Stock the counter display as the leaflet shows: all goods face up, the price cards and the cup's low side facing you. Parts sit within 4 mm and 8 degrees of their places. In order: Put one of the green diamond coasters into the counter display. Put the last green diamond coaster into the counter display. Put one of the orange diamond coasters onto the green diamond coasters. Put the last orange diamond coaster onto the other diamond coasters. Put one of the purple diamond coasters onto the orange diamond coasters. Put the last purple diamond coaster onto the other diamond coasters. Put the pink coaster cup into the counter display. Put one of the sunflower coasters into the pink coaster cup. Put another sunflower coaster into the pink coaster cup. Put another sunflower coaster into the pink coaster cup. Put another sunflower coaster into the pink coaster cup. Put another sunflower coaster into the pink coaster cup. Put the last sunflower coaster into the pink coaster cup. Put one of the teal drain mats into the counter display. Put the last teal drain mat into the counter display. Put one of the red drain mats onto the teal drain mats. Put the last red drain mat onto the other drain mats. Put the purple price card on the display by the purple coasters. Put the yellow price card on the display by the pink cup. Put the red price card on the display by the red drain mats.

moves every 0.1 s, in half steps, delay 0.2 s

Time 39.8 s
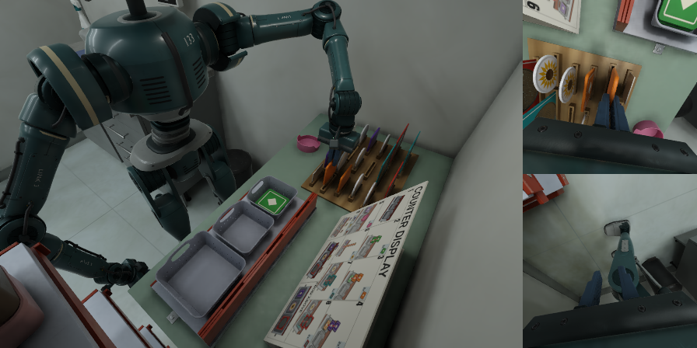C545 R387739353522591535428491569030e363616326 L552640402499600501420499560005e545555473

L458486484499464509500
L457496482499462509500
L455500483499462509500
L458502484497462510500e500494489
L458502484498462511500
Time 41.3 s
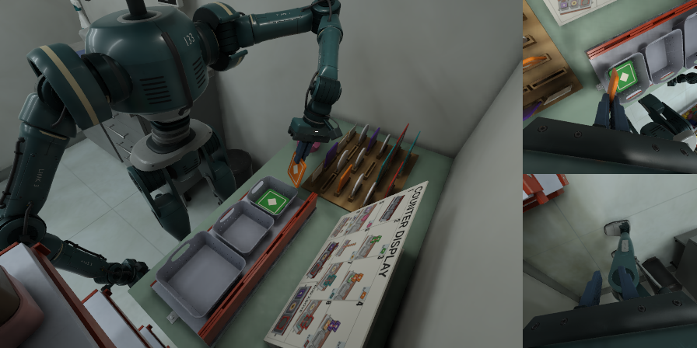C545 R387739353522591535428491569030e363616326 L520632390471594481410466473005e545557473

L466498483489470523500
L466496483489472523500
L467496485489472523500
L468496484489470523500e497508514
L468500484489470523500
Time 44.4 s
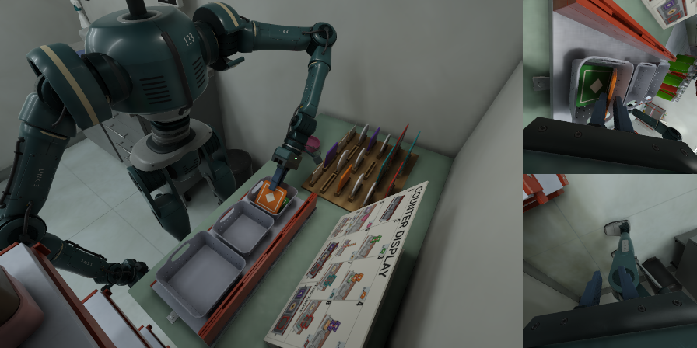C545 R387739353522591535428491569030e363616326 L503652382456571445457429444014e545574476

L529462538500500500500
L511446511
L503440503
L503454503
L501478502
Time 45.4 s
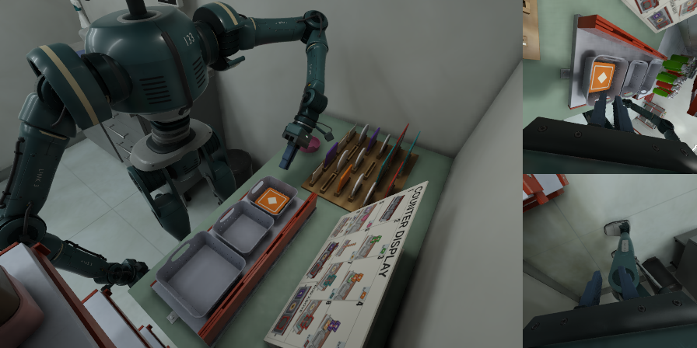C545 R387739353522591535428491569030e363616326 L511639392456571445457430443014e540569491

L527500503501524487500
L534502506502530482500e509490478
L539502507502532482500
L541500506501534480500
L539500507503534480500
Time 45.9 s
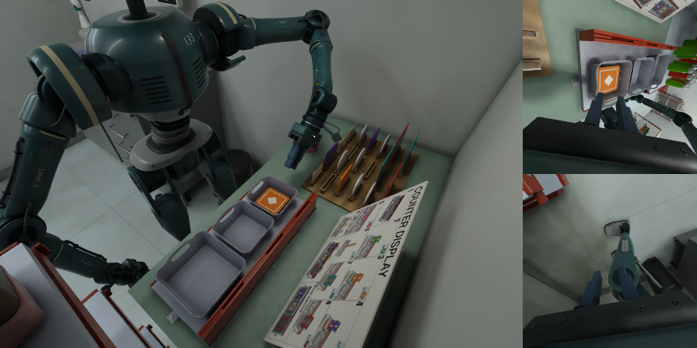C545 R387739353522591535428491569030e363616326 L518640393454577456438437454024e542568488

L541502506503534480500
L541502506503534480500
L541500506503534480500
L541500508503534480500
L541500508501534480500
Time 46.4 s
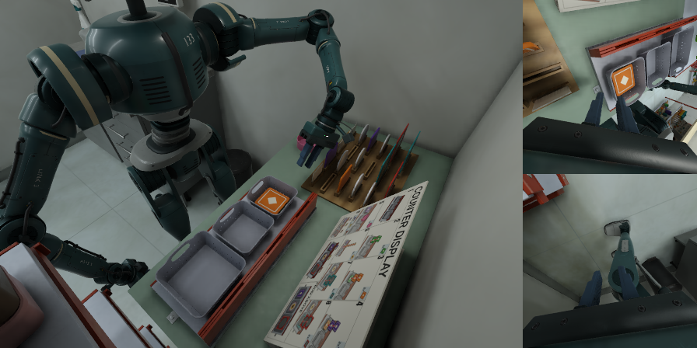C545 R387739353522591535428491569030e363616326 L529640395458586472416451476024e544566482

L543500505501534480500
L543500505503532480500
L543500505503532480500
L543502505504534482500
L543502505504534482500
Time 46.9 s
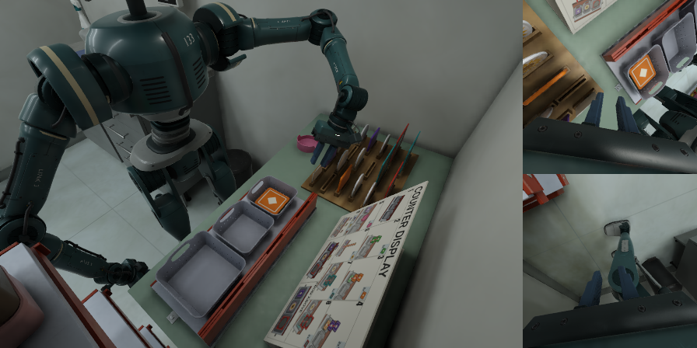C545 R387739353522591535428491569030e363616326 L540640397468593485405468504024e545565476

L544500505503534480500e503488480
L544498505501534480500e502484482
L544498505501534480500
L543500505503534480500
L544500505503534480500
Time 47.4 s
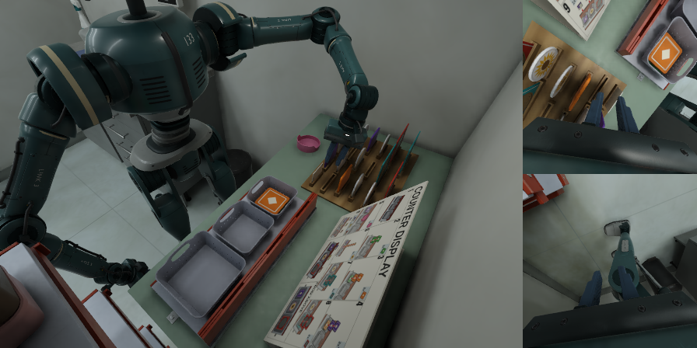C545 R387740353522591535428491569030e363616326 L552640398481598495407484533024e546562471

L544500503501532480500
L542500503501532480500
L533510503503526484500
L522528502501516491500
L511532500500508496500
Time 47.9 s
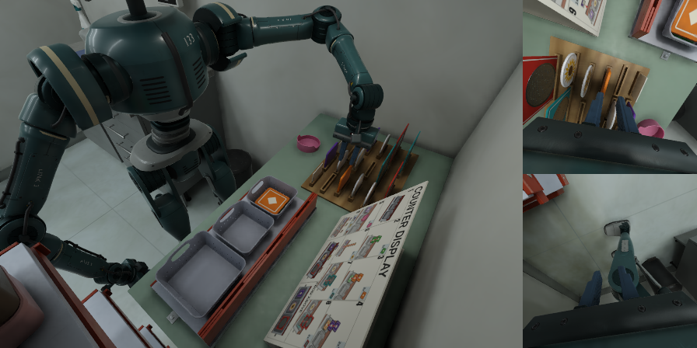C545 R387739353522591535428491569030e363616326 L563640399498600500419498559024e546561469

L504518500
hold
hold
L500522500
L499544498
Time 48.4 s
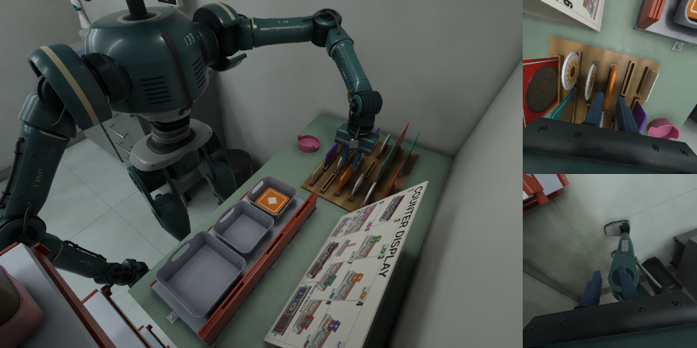C545 R387739353522591535428491569030e363616326 L564645399500600500421500562024e546563468

L497552499
L499542498
L500524500
hold
hold
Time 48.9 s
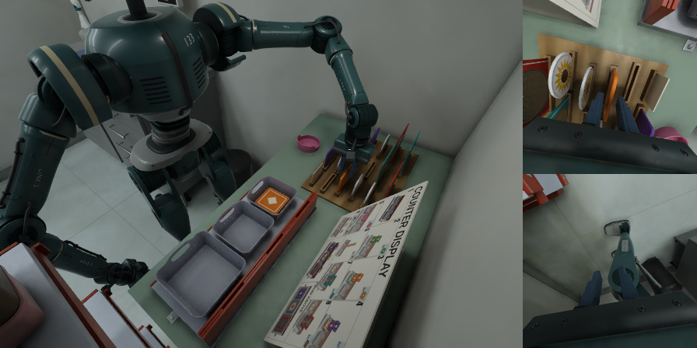C545 R387739353522591535428491569030e363616326 L564655399500600500421500561024e546568465

hold
L500500500500500500476
hold
hold
hold
hold
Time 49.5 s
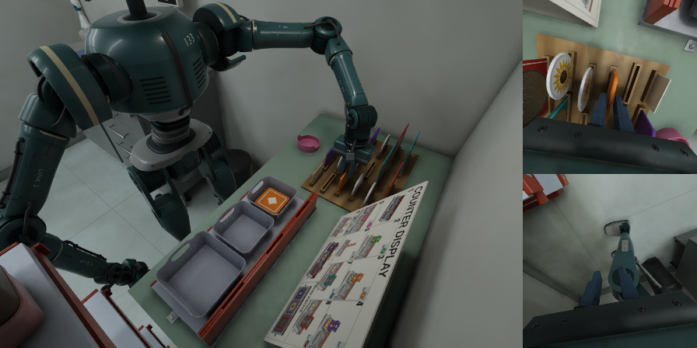C545 R387739353522591535428491569030e363616326 L564655399500600500421500561006e546568465

hold
L498484501
L498454501
L489430498499492503500
L474424495500482504500e499464513
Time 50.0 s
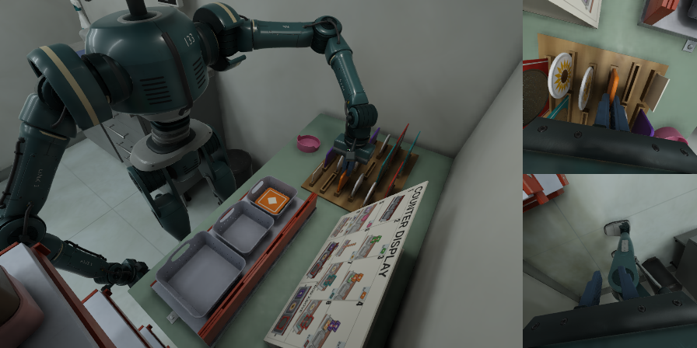C545 R387739353522591535428491569030e363616326 L564651399500600500421500561005e546566467

L460438491499472509500
L453462488500468511500
L449480489500464511500
L448486487498464511500
L448486487498464511500
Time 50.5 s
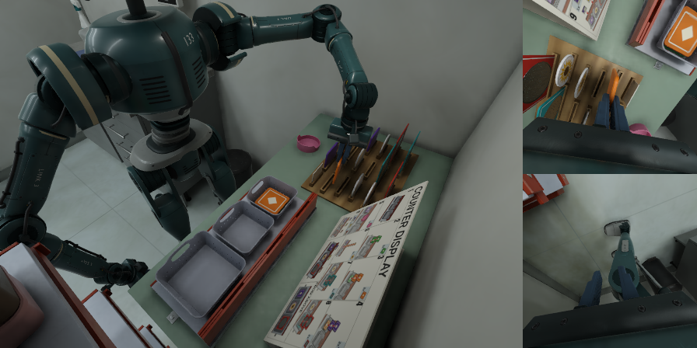C545 R387739353522591535428491569030e363616326 L554637397493600499409494540005e546560469

L448486487498464511500
L450486487499466513500
L450488487497466514500
L450488487497466514500
L450486487496466517500e498492507
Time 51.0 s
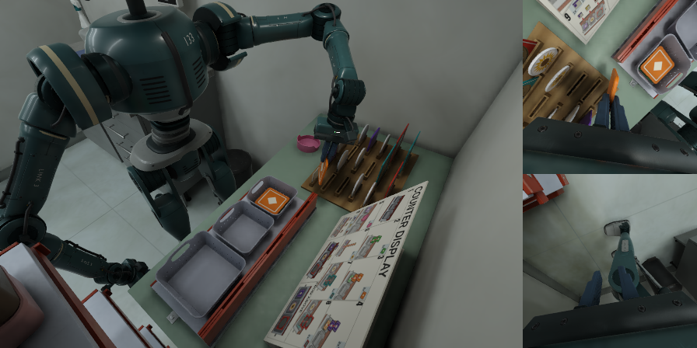C545 R387739353522591535428491569030e363616326 L540634393484598493402484509005e546560471

L452486486496466518500e499498509
L452486486494466519500e499504513
L455488487494468519500e499506513
L455488487494470519500e498502511
L456486486493470520500
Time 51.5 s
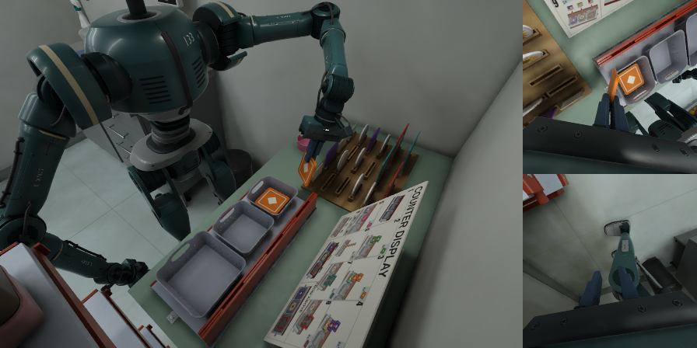C545 R387739353522591535428491569030e363616327 L527630390472594482407469480005e545560473

L456486486491470522500
L456486486491470522500
L458488486491472522500
L458486486491472522500
L458486486491472522500
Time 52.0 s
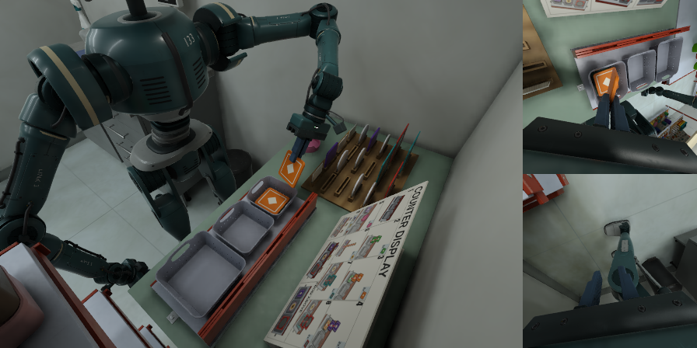C545 R387739353522591535428491569030e363616326 L516627386461586467424450459005e545562478

L459488488491470522500
L461490487491470522500
L463512488493474520500
L468544489494478517500
L478562491494484513500
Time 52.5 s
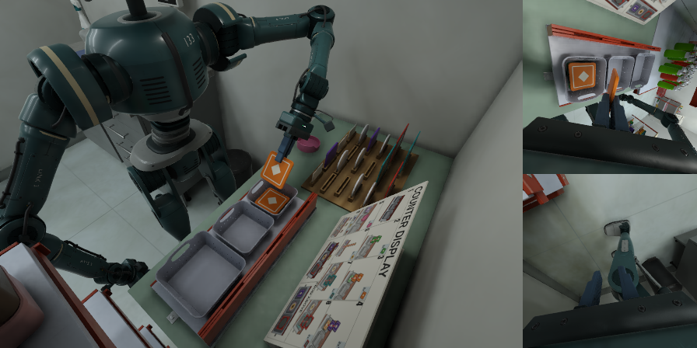C545 R387739353522591535428491569030e363616326 L505625382456575450448434446005e544564482

L490558497
L498540501
L500520500
L500504500500498500500e500496496
Le500492496
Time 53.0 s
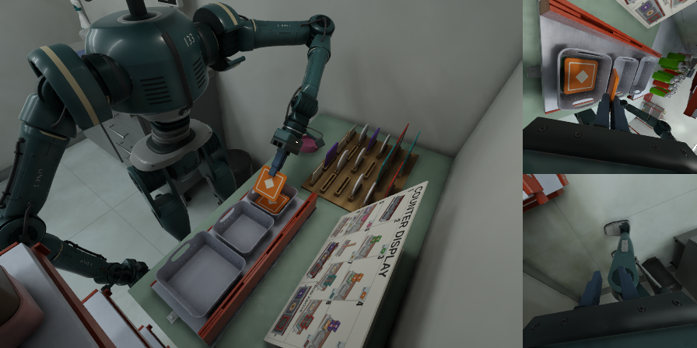C545 R387739353522591535428491569030e363616326 L502637381456571445456429445005e544570480

hold
hold
L502518499
L502538499
L500550500
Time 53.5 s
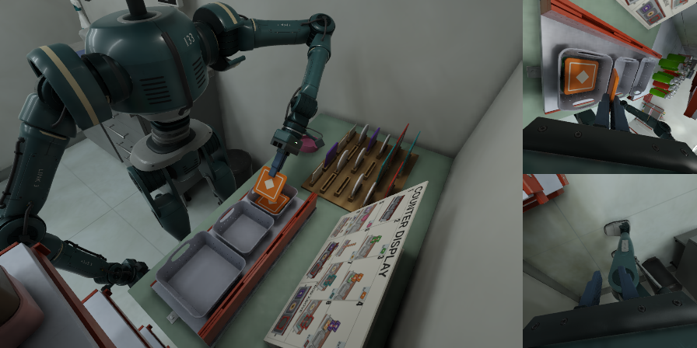C545 R387739353522591535428491569030e363616326 L502638381456571444457429444005e544570480

L503550501
L503544501
L502534499502500499500
L500520500
hold
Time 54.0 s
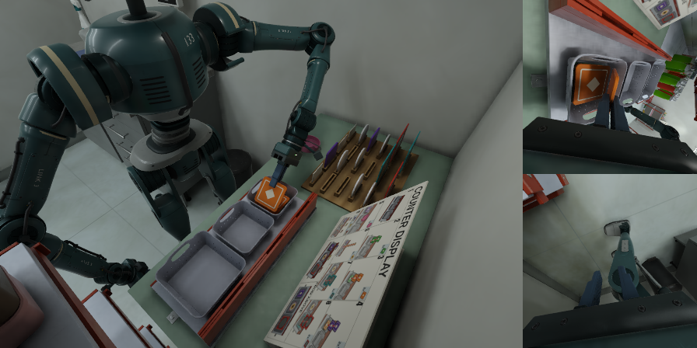C545 R387739353522591535428491569030e363616326 L503650381456571445457429444005e544575476

hold
L500500500500500500510
L500500500500500500509
hold
hold
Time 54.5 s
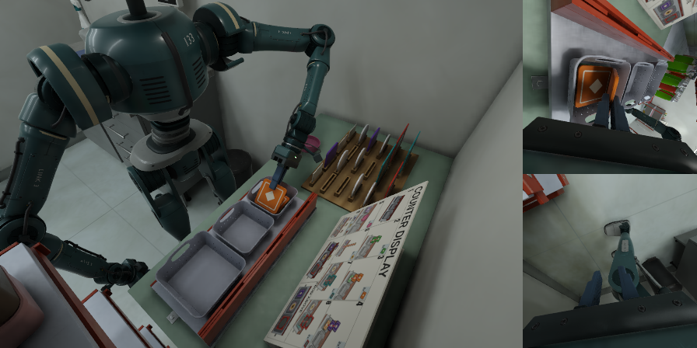C545 R387739353522591535428491569030e363616326 L502651381456571444457429444014e544576476

L505500507
L529504536
L550502565
L542478555
L520450525
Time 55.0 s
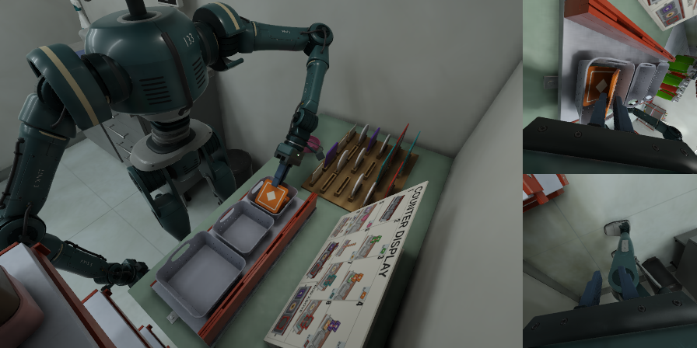C545 R387739353522591535428491569030e363616326 L508651388456571445457429444014e542576485

L506436504
L503440503
L501464504
hold
L500500500
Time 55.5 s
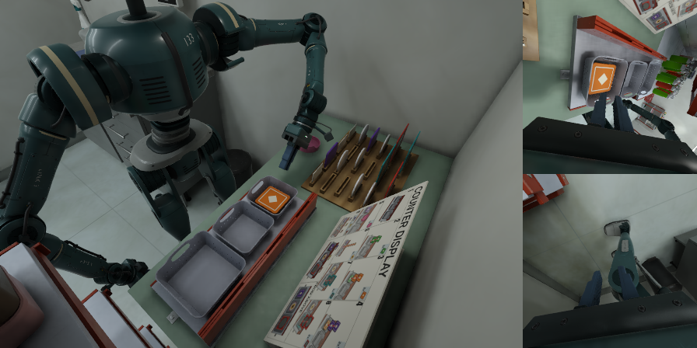C545 R387739353522591535428491569030e363616326 L511638392456571444457429444014e540571493

hold
L501500502499502498510
L510500509502510493500
L519500516502520489500
L528502524503528484500
L534504528502532482500
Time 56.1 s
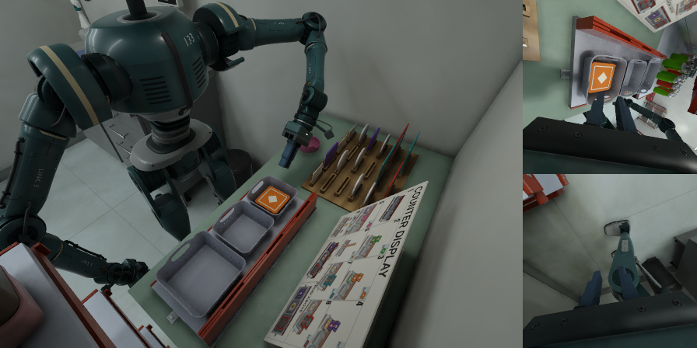C545 R387739353522591535428491569030e363616326 L512638393456573447452431446024e540570493

L537502531504534482500
L535502532504534482500e502488499
L535502530503534480500e503484497
L535504530503534480500e502490495
L537502531503534480500
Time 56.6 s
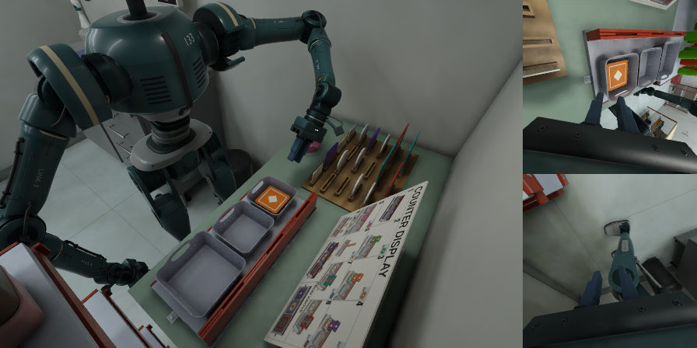C545 R387739353522591535428491569030e363616326 L521639401455581462428442463024e540568493

L537502531503534480500
L537502531503534480500
L537502531504534482500
L539502530504532482500
L538502528503532480500
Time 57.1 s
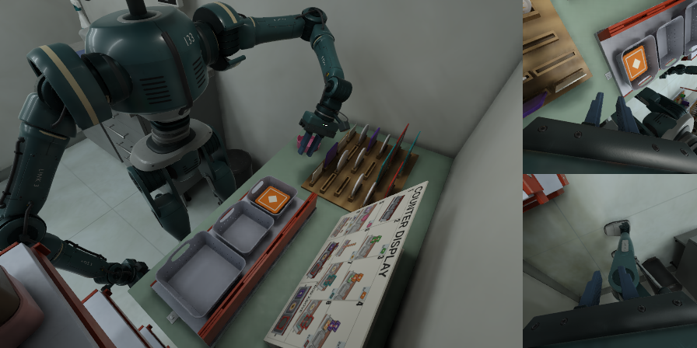C545 R387739353522591535428491569030e363616326 L531639409461589477410458488024e540567493

L538502528501534480500
L538502528501534480500
L539502530503534480500
L539502530503534480500
L539500530503534480500
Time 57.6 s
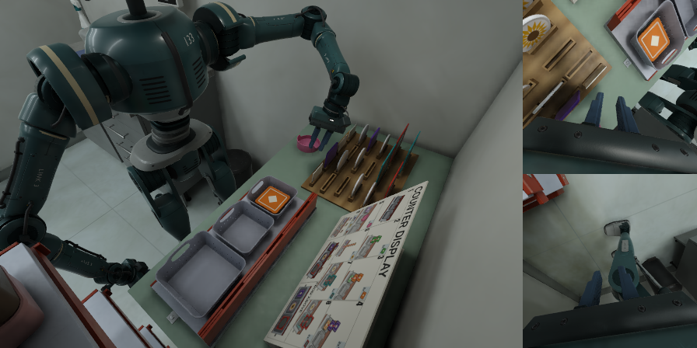C545 R387739353522591535428491569030e363616326 L541640417473596489405475516024e539566494

L540500528504532482500
L540500528504532482500
L540502528503534480500
L538502526503534480500
L535504525502530482500
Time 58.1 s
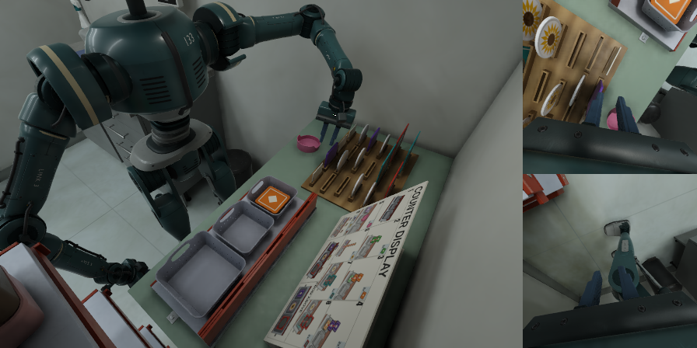C545 R387739353522591535428491569030e363616326 L552640424488599497411491544024e538566497

L526520518502520489500
L514534510502512493500e502502499
L506526504e504498494
hold
hold
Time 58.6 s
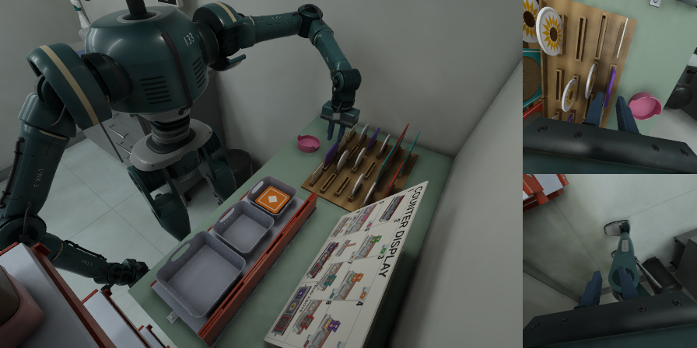C545 R387739353522591535428491569030e363616326 L559645429500600500421500562024e537566498

hold
L498522501
L497544499
L497548499
L500540500
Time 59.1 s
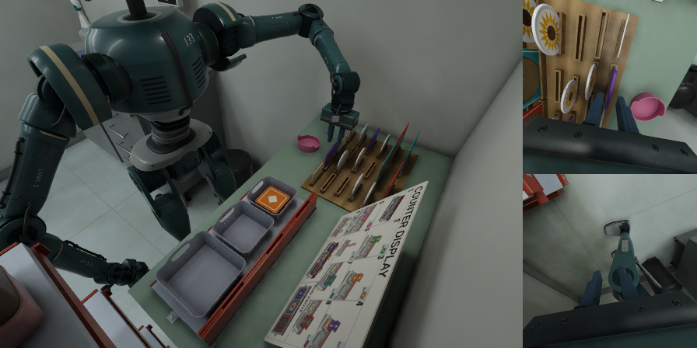C545 R387739353522591535428491569030e363616326 L559648429500600500421500562024e538567497

L500524500
L500508500
hold
hold
L500500500500500500476
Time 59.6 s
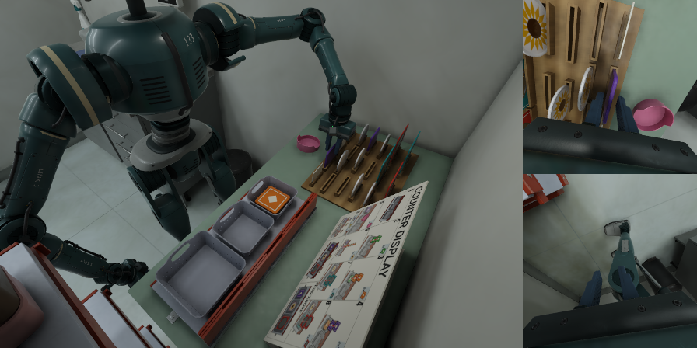C545 R387739353522591535428491569030e363616326 L558655429500600500421500561024e539568495

hold
hold
hold
hold
hold
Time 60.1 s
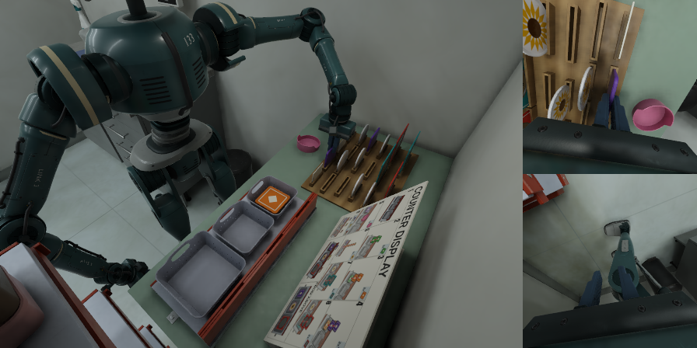C545 R387739353522591535428491569030e363616326 L558655429500600500421500561005e539568495

L500482500
L500454500
L497424499501500502500
L492404495501496502500
L482410486500486504500
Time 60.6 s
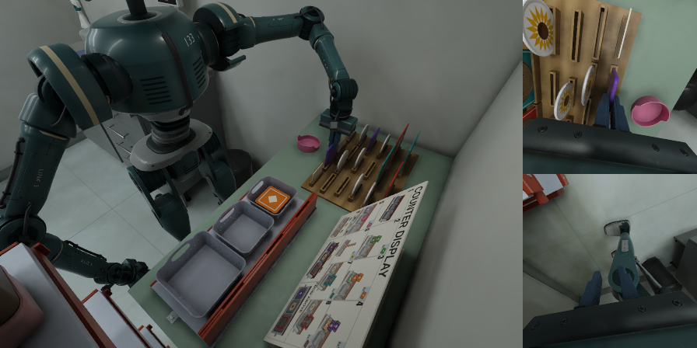C545 R387739353522591535428491569030e363616326 L558646429500600500421500561005e538566498

L467440474499474509500
L457470465499466513500
L453488460499464513500e511490477
L451496461498464511500
L453498460498464511500
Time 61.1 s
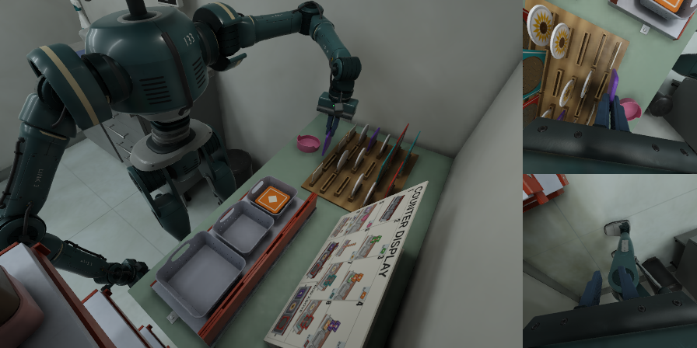C545 R387739353522591535428491569030e363616326 L550632422492600498409493542005e538563496

L453498460499464513500
L454498462499464513500
L454498462497464514500
L454498462495464515500
L454498462496466517500
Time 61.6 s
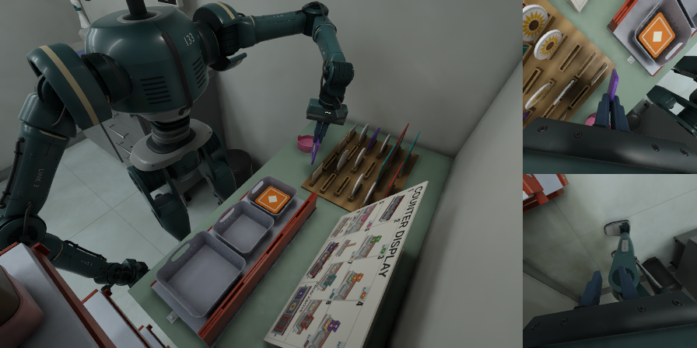C545 R387739353522591535428491569030e363616326 L537631412482598493402483510005e541563490

L456498463496466518500
L456496463496466518500
L456496463494468519500e501498487
L459496464493468520500
L459496464493468520500
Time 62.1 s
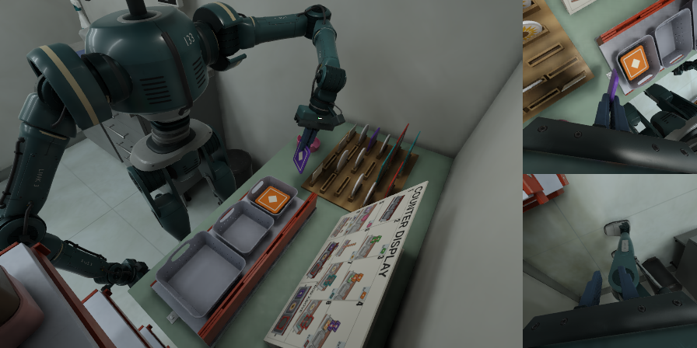C545 R387739353522591535428491569030e363616326 L525631402470594482408467481005e542564487

L459496464493470522500
L461496464491470522500
L463494465491470522500
L461494465491470522500
L461496465491470522500
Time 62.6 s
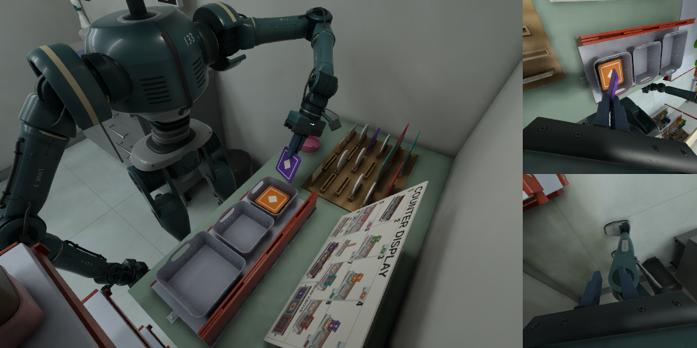C545 R387739353522591535428491569030e363616326 L514629392460585466425448459005e543566485

L461496465491470522500
L464500467491470521500
L466508468493472520500
L473522474494478517500
L485536484497488510500
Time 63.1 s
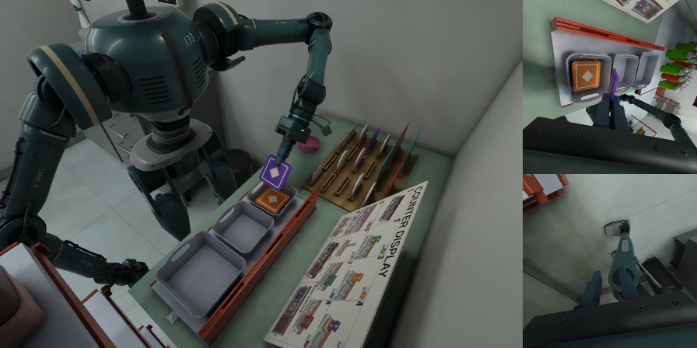C545 R387739353522591535428491569030e363616326 L505629383456574448450432446005e543570484

L496534495
L499518498
hold
L500500500
hold
